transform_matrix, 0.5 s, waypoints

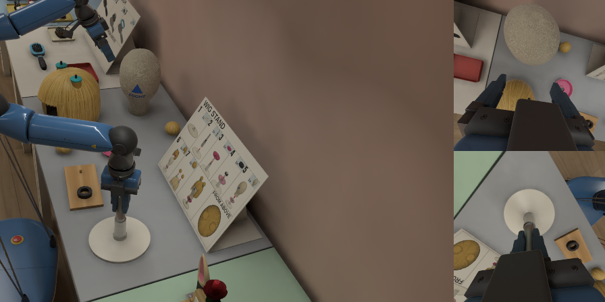R 468 -303 887, 0 -1 -100, -96 28 0, 18. L 433 333 1032, 40 14 -91, 32 -95 0, 94. Base. Camera 424 -1248 1826, 25 76 -60, 97 -20 15
right matrix: -0.276 -0.961 -0.001 0.468 -0.961 0.276 -0.010 -0.303 0.010 -0.002 -1.000 0.887; gripper: 0.018
left matrix: 0.861 0.316 0.398 0.433 0.285 -0.949 0.137 0.333 0.420 -0.005 -0.907 1.032; gripper: 0.094
base: 0.000 0.000 0.000

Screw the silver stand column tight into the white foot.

right matrix: -0.994 -0.114 -0.004 0.465 -0.114 0.993 -0.009 -0.303 0.005 -0.008 -1.000 0.886; gripper: 0.000
left matrix: 0.861 0.316 0.399 0.432 0.285 -0.949 0.137 0.333 0.422 -0.005 -0.907 1.032
